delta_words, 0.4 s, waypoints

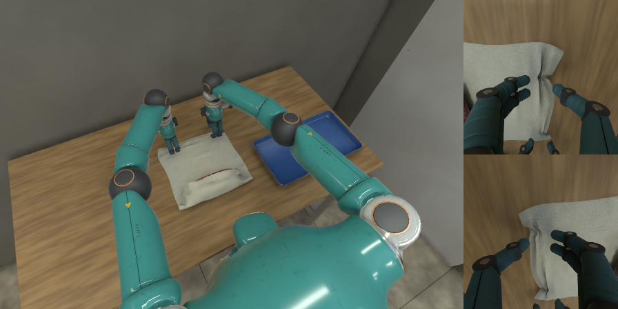R -44 823 641, -3 100 -4, 43 -3 -90, 32, tips 0 -26 145, 12 24 147, -12 22 147. L -196 815 560, 3 100 2, -43 0 90, 34, tips 0 27 145, 12 -24 148, -12 -24 148. Base. Camera 869, 3 84 54, 100 -4 0

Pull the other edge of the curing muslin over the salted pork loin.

R left 3 down 10 near 2 tipaway 0 open 2t500501501i500501500m500503500 L right 3 down 10 away 1 tipaway 0 open 1t500499501i500500499m500499499
